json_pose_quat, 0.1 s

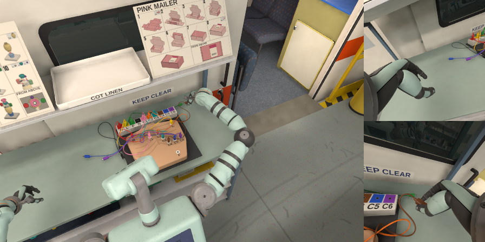R 682 -429 121, 25 36 -90, 84 -55 2, 2, tips 13 29 104, 14 49 105, 6 38 53. L 428 363 200, 9 -42 -91, -98 -20 0, 16, tips 13 -19 104, 13 -59 105, 5 -36 62. Base. Camera -170 14 1096, 58 -28 -76, -44 -90 -2
{"right": {"position": [0.682, -0.429, 0.121], "rotation": [0.102, -0.855, -0.465, -0.204], "gripper": 0.002, "thumb": [0.013, 0.029, 0.104], "index": [0.014, 0.049, 0.105], "middle": [0.006, 0.038, 0.053]}, "left": {"position": [0.428, 0.363, 0.200], "rotation": [0.137, 0.757, -0.616, 0.168], "gripper": 0.016, "thumb": [0.013, -0.019, 0.104], "index": [0.013, -0.059, 0.105], "middle": [0.005, -0.036, 0.062]}, "base": [0.000, 0.000, 0.000]}

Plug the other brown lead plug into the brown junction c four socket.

{"right": {"position": [0.655, -0.485, 0.116], "rotation": [0.104, -0.841, -0.497, -0.184], "gripper": 0.000, "thumb": [0.016, 0.050, 0.095], "index": [0.017, 0.029, 0.095]}, "left": {"index": [0.012, -0.059, 0.105], "middle": [0.005, -0.037, 0.062]}}
